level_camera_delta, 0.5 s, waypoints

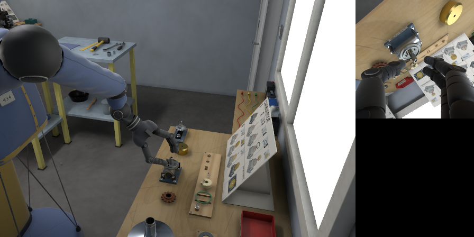R -21 701 931, 68 73 -5, 56 -48 67, 43, tips 0 -34 177, 15 32 178, -15 32 178. Base. Camera 810, 1 50 87, 100 -2 0

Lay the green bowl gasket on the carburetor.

R530484470455445516500t500500500i500500500m500500500 B500500500
